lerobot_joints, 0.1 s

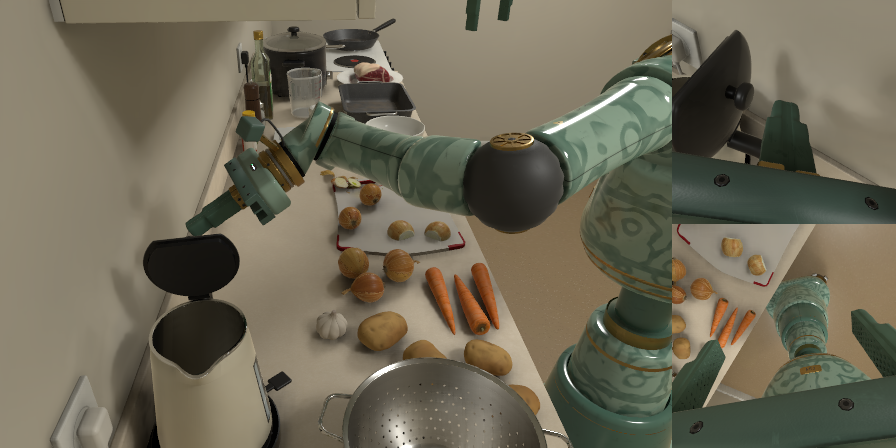R joints 126 6 -97 78 -95 116 -148, 411 15 465, 0 0 -100, 0 -100 0, 110. L joints 42 85 -48 99 49 -91 120, 440 682 295, 37 80 -47, 91 -41 2, 0. Torso joints 490. Camera -111 1001 676, 58 -62 -53, -73 -68 0
{"right_j1.pos": 125.9, "right_j2.pos": 6.3, "right_j3.pos": -96.8, "right_j4.pos": 77.6, "right_j5.pos": -95.2, "right_j6.pos": 116.3, "right_j7.pos": -148.2, "right_grip.pos": 100, "left_j1.pos": 41.6, "left_j2.pos": 84.8, "left_j3.pos": -48.4, "left_j4.pos": 98.8, "left_j5.pos": 48.5, "left_j6.pos": -90.6, "left_j7.pos": 119.6, "left_grip.pos": 0, "t1.pos": 490.3}

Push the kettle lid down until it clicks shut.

{"right_j1.pos": 125.9, "right_j2.pos": 6.3, "right_j3.pos": -96.8, "right_j4.pos": 77.7, "right_j5.pos": -95.2, "right_j6.pos": 116.3, "right_j7.pos": -148.2, "right_grip.pos": 100, "left_j1.pos": 40.1, "left_j2.pos": 88.0, "left_j3.pos": -49.1, "left_j4.pos": 98.9, "left_j5.pos": 48.3, "left_j6.pos": -86.5, "left_j7.pos": 119.3, "left_grip.pos": 0, "t1.pos": 490.3}
